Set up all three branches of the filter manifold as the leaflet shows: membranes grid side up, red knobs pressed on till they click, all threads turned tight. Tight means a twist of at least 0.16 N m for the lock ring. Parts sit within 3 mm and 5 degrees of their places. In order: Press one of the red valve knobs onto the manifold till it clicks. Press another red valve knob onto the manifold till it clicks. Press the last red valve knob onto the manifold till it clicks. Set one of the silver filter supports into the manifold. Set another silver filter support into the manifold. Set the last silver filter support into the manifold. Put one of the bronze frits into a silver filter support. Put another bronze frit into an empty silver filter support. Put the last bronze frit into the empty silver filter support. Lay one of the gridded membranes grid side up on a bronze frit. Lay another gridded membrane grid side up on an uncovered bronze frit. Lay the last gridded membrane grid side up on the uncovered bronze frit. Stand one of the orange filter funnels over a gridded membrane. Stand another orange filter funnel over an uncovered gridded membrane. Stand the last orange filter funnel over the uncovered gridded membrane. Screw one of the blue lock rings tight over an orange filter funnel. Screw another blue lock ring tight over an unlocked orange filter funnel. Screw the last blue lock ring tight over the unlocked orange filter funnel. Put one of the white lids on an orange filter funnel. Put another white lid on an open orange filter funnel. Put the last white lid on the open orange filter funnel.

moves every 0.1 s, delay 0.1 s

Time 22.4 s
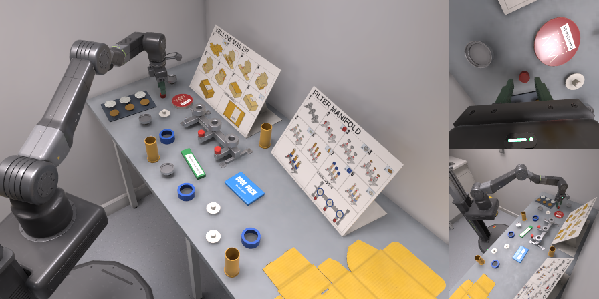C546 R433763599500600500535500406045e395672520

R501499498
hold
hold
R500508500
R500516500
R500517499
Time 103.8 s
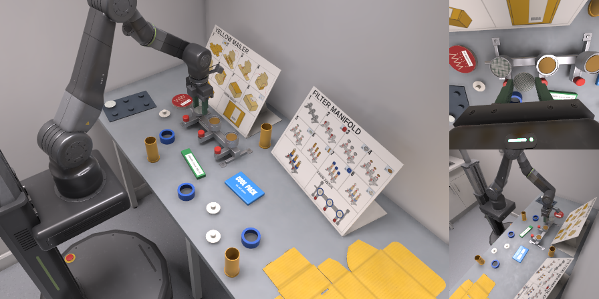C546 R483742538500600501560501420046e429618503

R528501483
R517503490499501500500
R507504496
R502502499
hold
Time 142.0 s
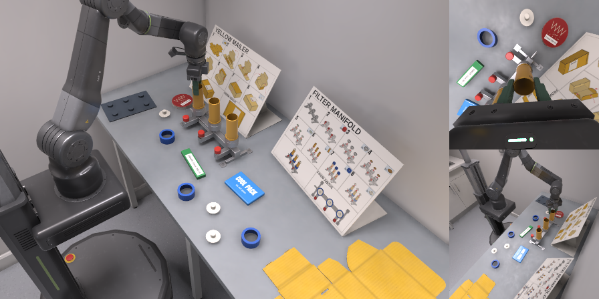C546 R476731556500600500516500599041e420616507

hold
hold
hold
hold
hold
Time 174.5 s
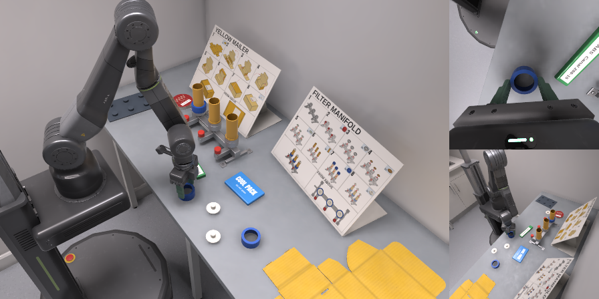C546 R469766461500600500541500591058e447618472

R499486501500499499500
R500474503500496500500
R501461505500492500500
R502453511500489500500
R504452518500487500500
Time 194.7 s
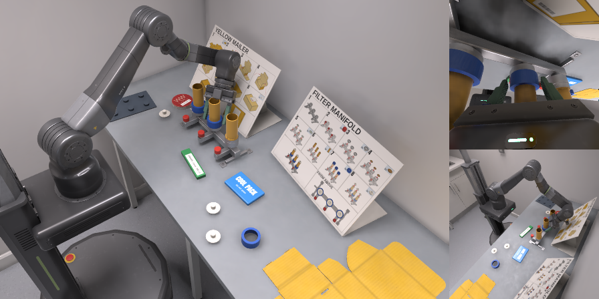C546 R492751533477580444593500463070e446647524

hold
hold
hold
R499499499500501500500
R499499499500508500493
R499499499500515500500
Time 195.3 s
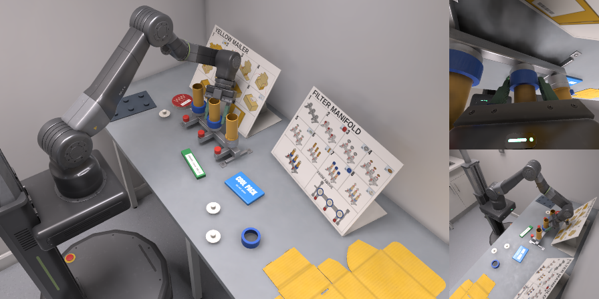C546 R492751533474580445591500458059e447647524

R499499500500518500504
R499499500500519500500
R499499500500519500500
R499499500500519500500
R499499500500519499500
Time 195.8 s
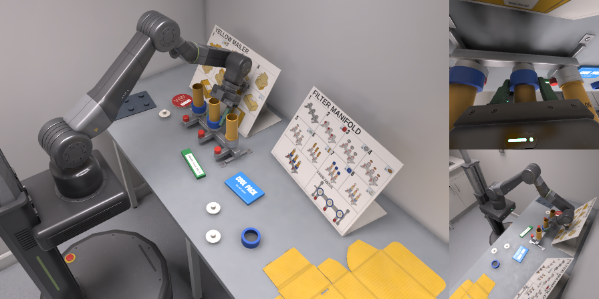C546 R492751533457579457570500429059e452649520

R499499500500519500500
R499499500500518500500
R499499500500518500500
R499499500500519500500
R499499500500519500500
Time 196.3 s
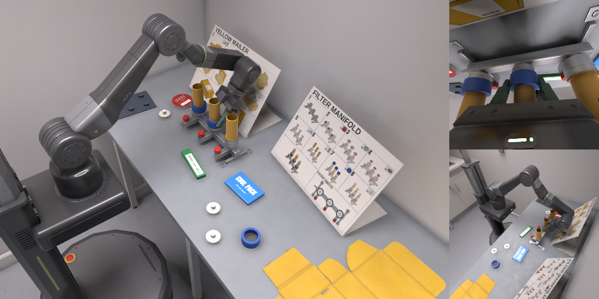C546 R491751533445580475541500409059e456649514

R499499500500518500500
R499499500500518500500
R499499500500519500500
R499499500500518500500
R499499500500511500500
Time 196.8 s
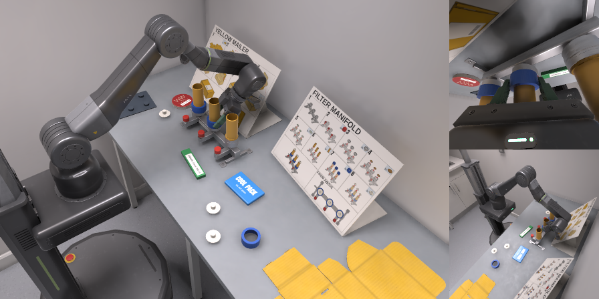C546 R491751533439580496507500400059e459646508

hold
hold
R499499500500500500511
hold
hold
hold
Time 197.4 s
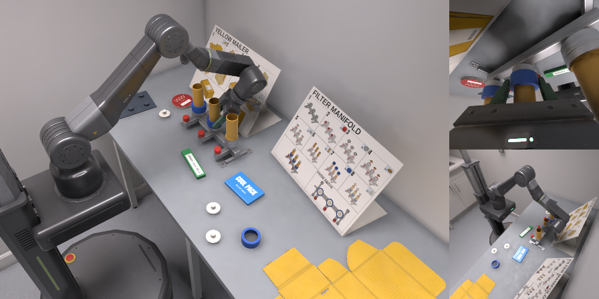C546 R491751534439580498504500400069e459646507

hold
hold
R499499499500491500500
R499499499500483500500
R499499500500481500500
R499499499500481499500
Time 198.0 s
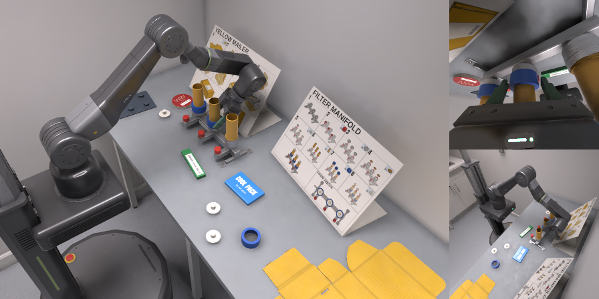C546 R491751534440579488520500402070e458648511

R499499498500481499500
R499500499500481500500
R500500499500481500500
R500499499500481500500
R499499499500481500500
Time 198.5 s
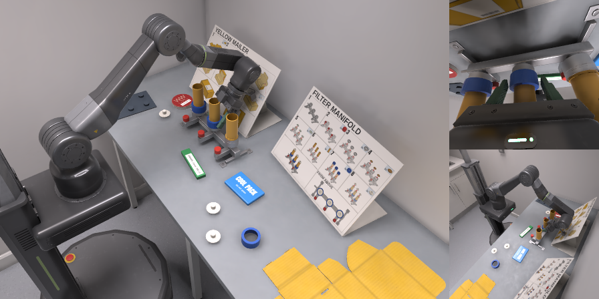C546 R492751533449580468553500415070e454649517

R499499499500481500500
R500499499500481500500
R500499499500482500500
R499500499500489499500
hold
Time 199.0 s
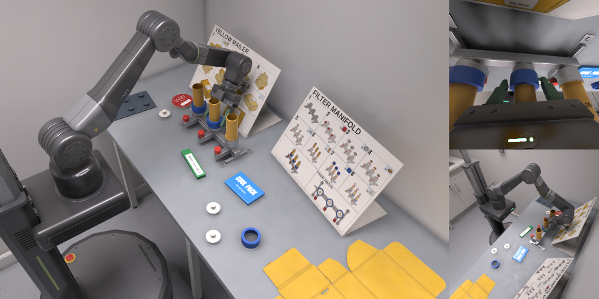C546 R492750533462580453579500438070e450649521

hold
hold
R500499499500500500483
hold
hold
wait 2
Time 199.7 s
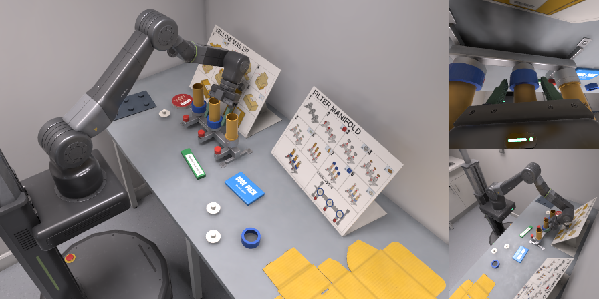C546 R492750533464580452579500439059e450648521

hold
R499500499500505500500
R499500500500512500492
R499500500500517500500
R499500500500519500500
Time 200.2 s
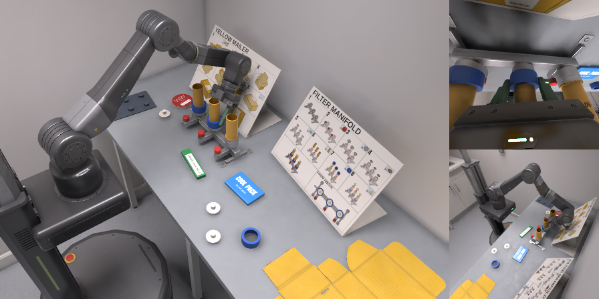C546 R492750533460580455574500433058e451649520

R499500500500519500500
R499500501500522500500
R499499501500524500500
R500499501500523499500
R499499500500521500500
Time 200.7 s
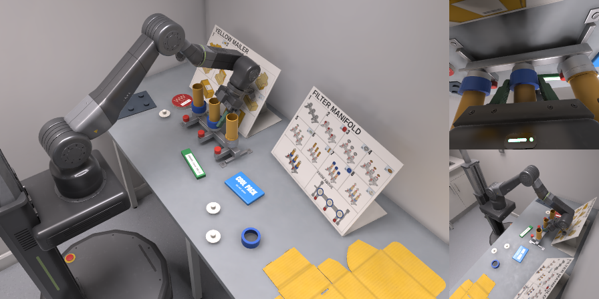C546 R492751533446580474543500410058e457649514

R497499499500521500500
R498499500500523500500
R500499501500523500500
R501499501500519500500
hold
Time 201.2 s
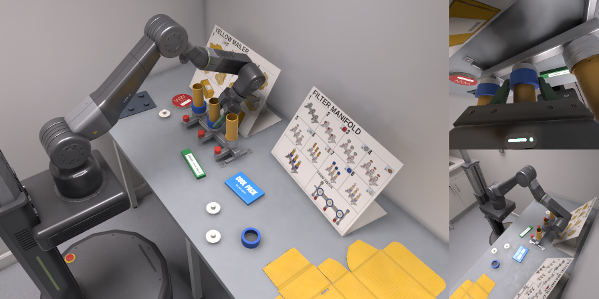C546 R491751533440579494510500400059e459646508

hold
hold
R499499500500501500512
hold
hold
hold
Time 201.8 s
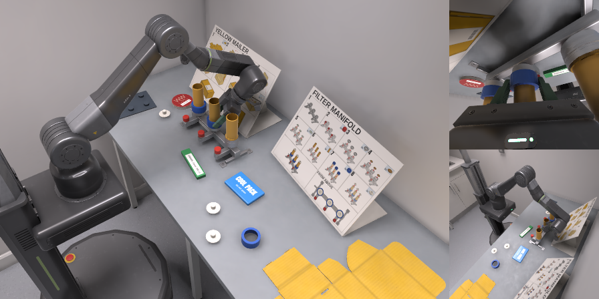C546 R492751534439579497506500400062e459646508

hold
hold
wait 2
R499500499500500499506
hold
hold
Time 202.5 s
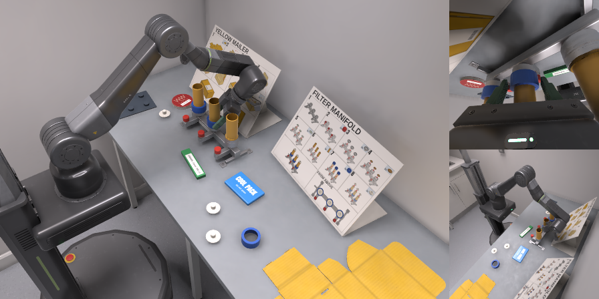C546 R491751533440580497505500400070e459646507

R499499500
hold
hold
R499495499
R499486499
R500472499500498499500
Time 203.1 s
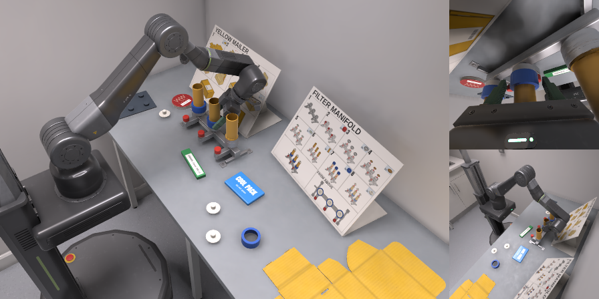C546 R491750534440580497505500400076e459645507

R500458498500494498500
R500450496501491497500
R501447494501489496500
R502447491501488495500
R503448487501486494500
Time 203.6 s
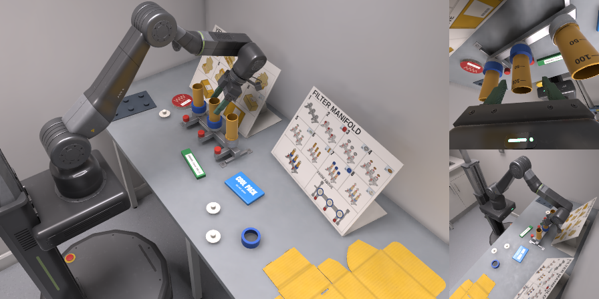C546 R492725532445583490519500402076e448631502

R505452480501485494500
R507457472501485495500
R509470463502485495500
R511487455503484495500
R512504451503484495500
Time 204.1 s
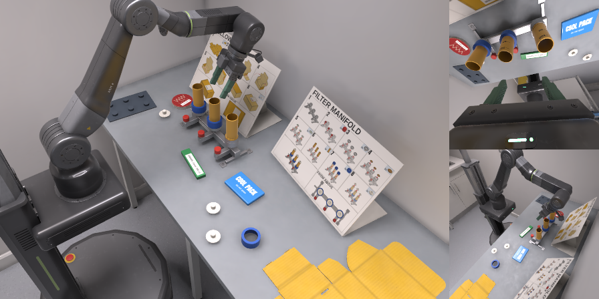C546 R496704519458588480543500410076e441621495

R512517452503484494500
R511523454503483494500
R511524455504483494500
R511525456505483495500
R511525456505483495500
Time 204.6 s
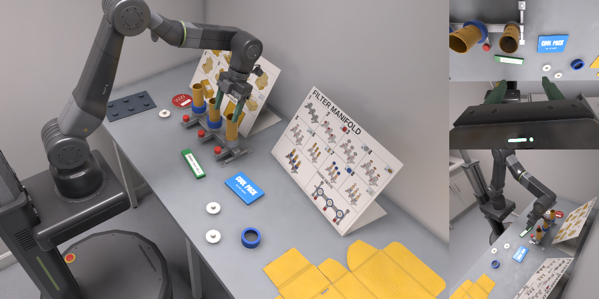C546 R503714491475594476571501430076e439615483

R511524456505483495500
R510523457505483495500
R510524457505483496500
R511525456506483497500
R511525455506483497500
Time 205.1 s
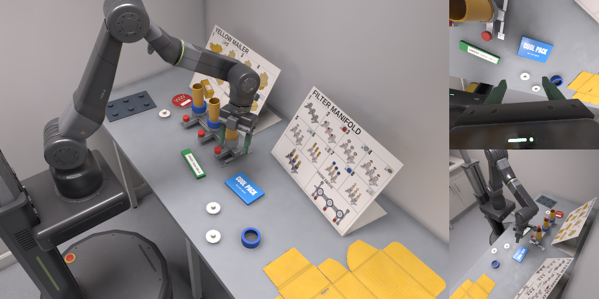C546 R510728467490598481590501456076e443615472

R510524455506483497500
R509524456506484497500
R510525456506485498500
R510525455505485499500
R509525455505486499500
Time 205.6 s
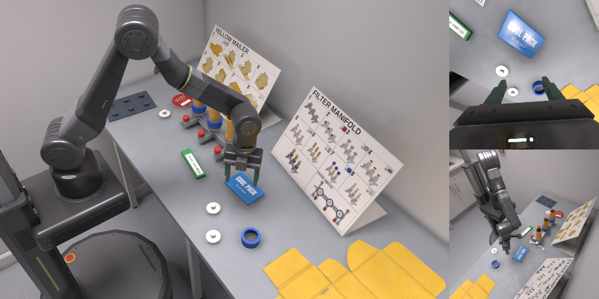C546 R516742443498600491599501485076e453621459

R509525456505487499500
R509525457504488499500
R507524462503490499500
R506521469503492500500
R504516479502495500500
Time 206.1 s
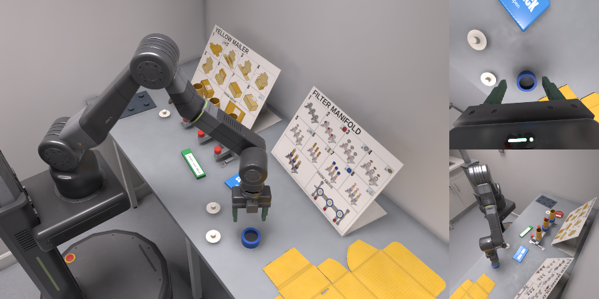C546 R521755422500600499600500506076e462629446

R501511490
R499506497
hold
hold
hold
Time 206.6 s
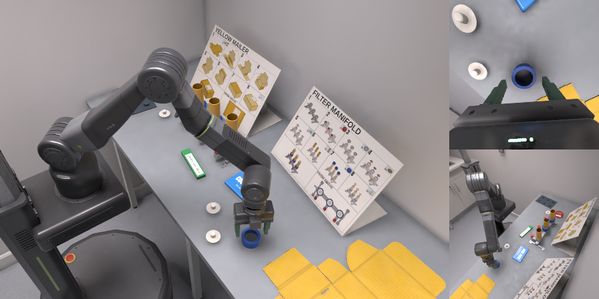C546 R523761416500600500599500510076e465634442

hold
hold
R498499502
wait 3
R499505500
R499511500
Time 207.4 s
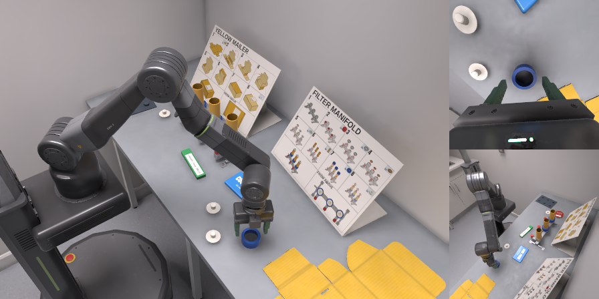C546 R523761416500600500599500510076e466634442

R499512500
R499508501
R499503501
hold
hold
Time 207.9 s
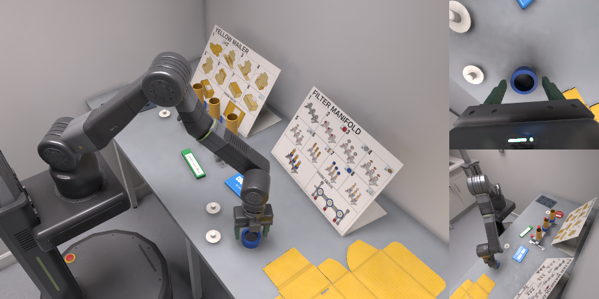C546 R523766416500600500599500510076e468637442

R499499500500500500480
hold
hold
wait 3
R499498500
R498490501500498499497
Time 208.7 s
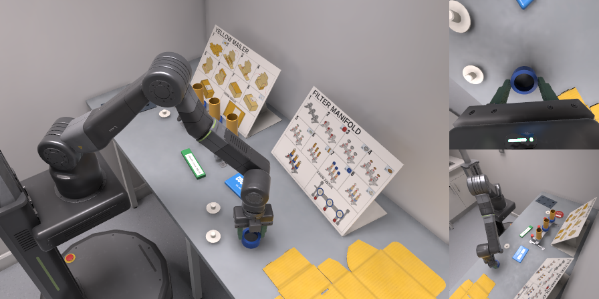C546 R523766416500600500599500510059e468637442

R498480504500495499497
R497470514500490500497
R496465525500485500500
R494466531500483500500
R493472534500482500500
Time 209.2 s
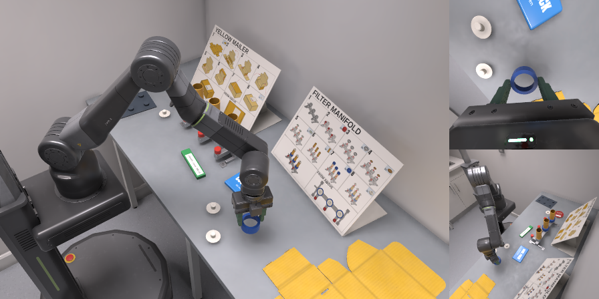C546 R522752424500600500596500528058e461629446

R494477534500481500500
R495480533500481500500
R494482532500482500500
R494483532500482500500
R494484532500481500500
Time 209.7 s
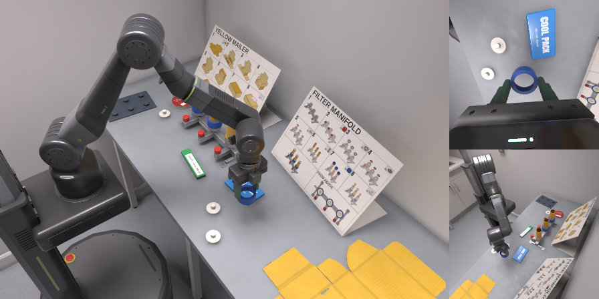C546 R519741442500600500580500559058e452620456

R495485531500481500500
R494485531500482500500
R494485530501482500500
R494485530501482500500
R494485530500482500500
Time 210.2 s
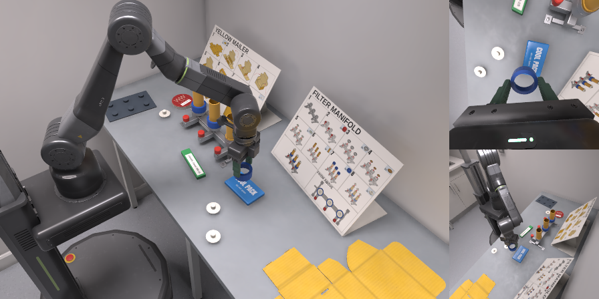C546 R516732460500600500552500586058e444615465

R494485531500481500500
R494485531500481500500
R494485531500482500500
R494485531500482500500
R494484532501482500500
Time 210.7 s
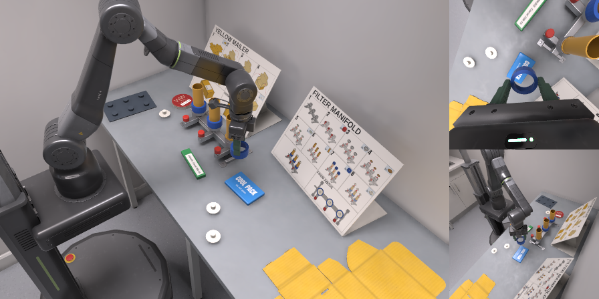C546 R513725476500600500522500597058e439612471

R494483533501482500500
R494483535500481500500
R494484537500481500500
R493484540500482500500
R492485542500483500500
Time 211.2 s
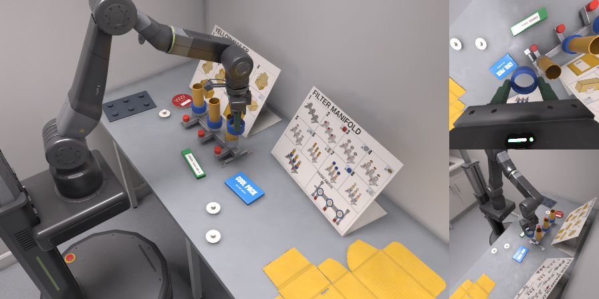C546 R511717495500600500487500599058e433610477

R493491539501486500500
R494499532501490500500
R497505519500495500500
R498507507
hold
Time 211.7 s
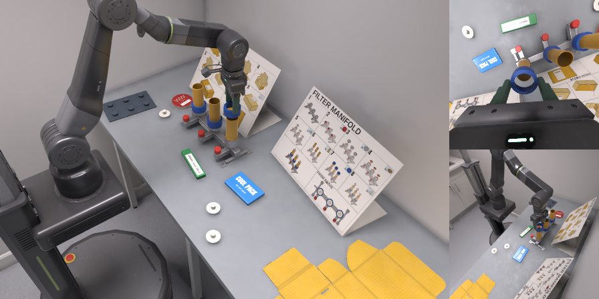C546 R508716511500600499468501595058e432611485

R499501499501500500500
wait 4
R499499499
hold
R499499499
hold
hold
R500506499
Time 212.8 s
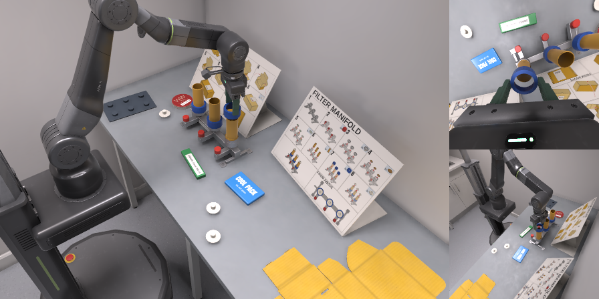C546 R508716511500600500468500595058e432611484

R500512499
R500516499
R499518499
R499520500
R499521500
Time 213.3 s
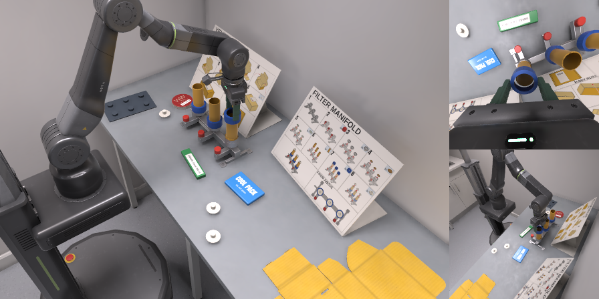C546 R508723511500600500468500595058e435613486

R499523500
R499526499
R499527499
R499526500
R499522500
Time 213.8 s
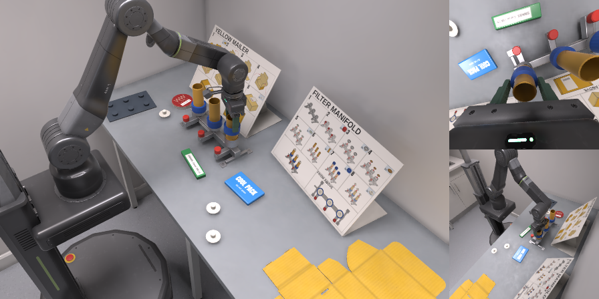C546 R508738511500600500468500595058e442619490

R499517500
R499512499
R499508499
R499504500
R499499499
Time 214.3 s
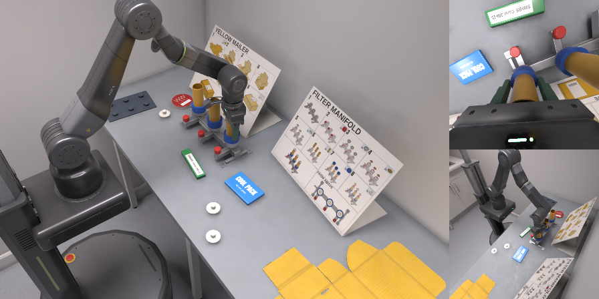C546 R508746511500600501468499595058e445622492

hold
R499499500500500500500
hold
hold
hold
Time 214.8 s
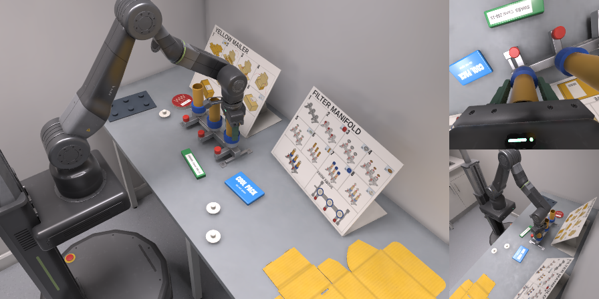C546 R508746511500600501468499595058e445622492

R499500501
hold
hold
R499500500
hold
R499500500
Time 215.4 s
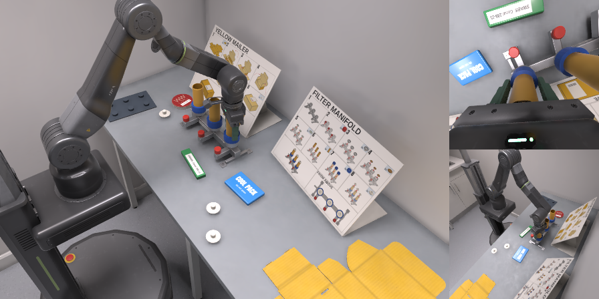C546 R508746511500600501468499595058e445622492

hold
hold
R499500500500523500500
R499500500500547500500
R499500500500555500500
R499500500500555500500
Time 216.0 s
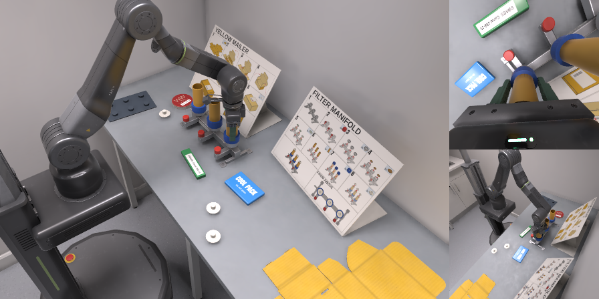C546 R508746511500600500502500600058e445622492

R499500499500555500500
R499500499500555500500
R499500499500556500500
R499500499500556500500
R499500499500555500500
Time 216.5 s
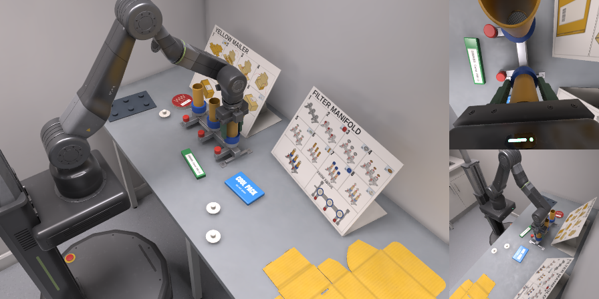C546 R508746511500600500587499549058e445622492

R499500499500555500500
R499500499500556500500
R498500499500556500500
R498500499500555500500
R498500499500555500500
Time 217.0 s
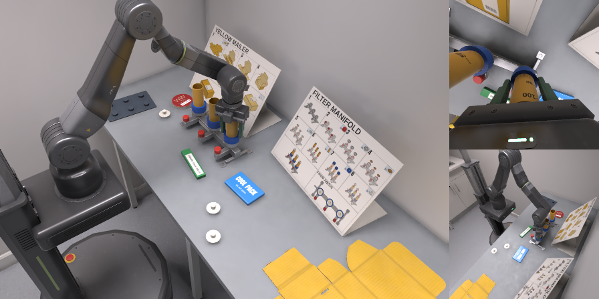C546 R508746511501600500580499440058e445622492

R498500499500555500500
R498500499500556501500
R498500499500556501500
R499500499500555500500
R499500499500555500500
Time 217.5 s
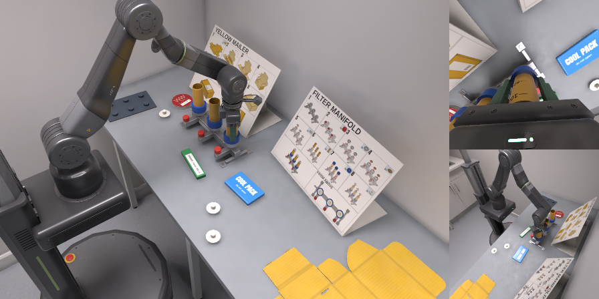C546 R508746511500600500488500401058e445622492

R499500499500556500500
R499500499500556500500
R499500499500555500500
R498500499500555500500
R498500499500555500500
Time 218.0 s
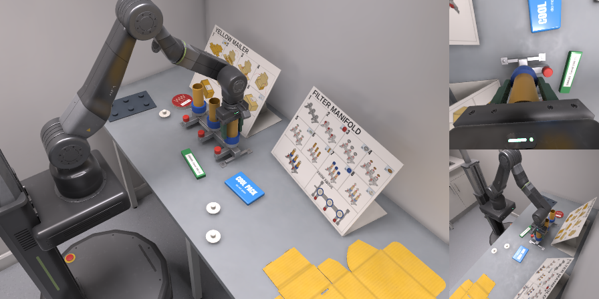C546 R508747511500600500413500451058e445623493

R498500499500556500500
R498500499500556500500
R498500499500555500500
R498500499500551500500
R498500499500532500500
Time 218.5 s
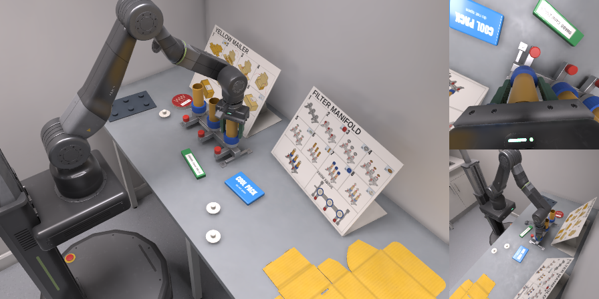C546 R508747511500600500414500551058e445623492

R498500499500512500500
hold
hold
R499499500500500500500
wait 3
R499499500500500500508
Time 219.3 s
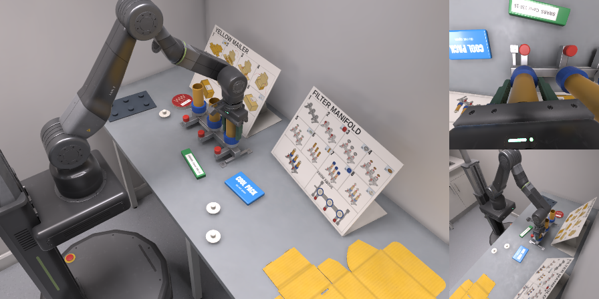C546 R508747511500600501433500574058e445623492

hold
hold
hold
R499499499500498500500
R499500499500480500500
R498500499500459500500
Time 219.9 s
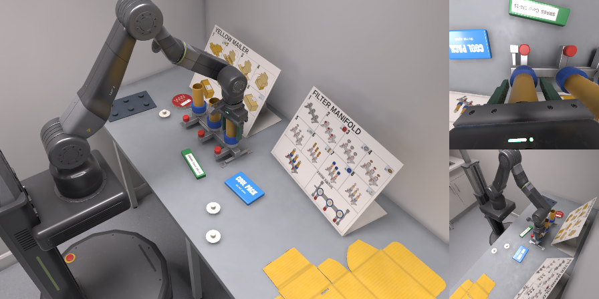C546 R508747511500600500432500573066e445623492

R498499500500448500500
R499499500500445500500
R500499500500444500500
R500499499500444500500
R499499499500445500500
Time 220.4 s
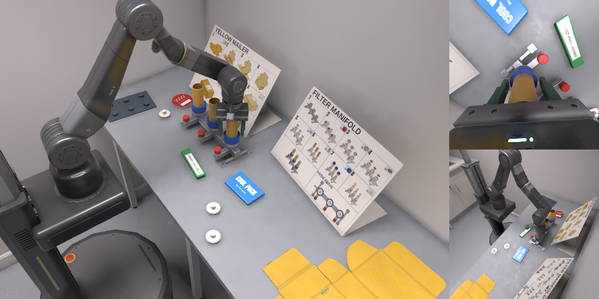C546 R508747511499600500402499479066e445623493

R499499500500445500500
R499499500500445500500
R499499500500445500500
R499499500500444500500
R500499500500444500500
